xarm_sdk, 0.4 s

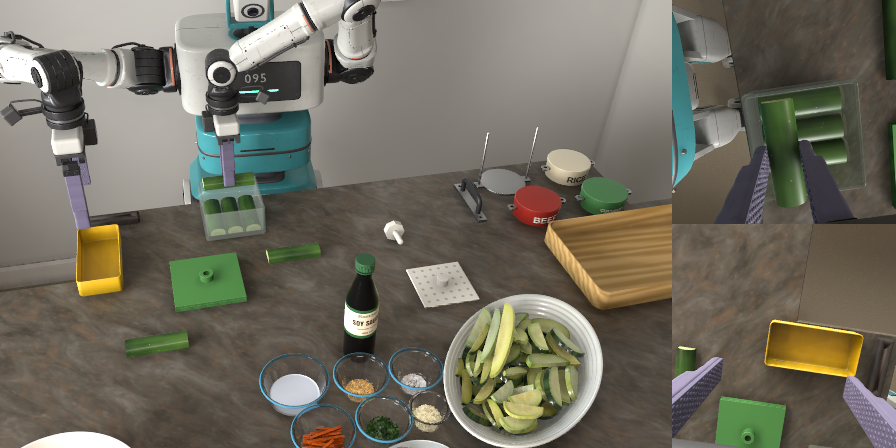R 460 -353 212, 0 0 -100, -100 -7 0, 128. L 258 -78 106, 0 0 -100, 100 7 0, 33. Base. Camera 1623 -128 1022, -77 17 -61, 19 98 3
right.set_servo_cartesian([459.6, -353.4, 211.6, -180.0, -0.3, -85.8])
right.set_gripper_position(850)
left.set_servo_cartesian([258.5, -77.9, 106.1, 179.9, 0.0, 94.0])
left.set_gripper_position(216)
base.move(0.0, 0.0, 0.0)

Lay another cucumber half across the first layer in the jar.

right.set_servo_cartesian([459.6, -353.3, 211.6, -180.0, -0.2, -85.8])
left.set_servo_cartesian([258.6, -78.3, 102.8, 180.2, 0.2, 94.0])
left.set_gripper_position(202)
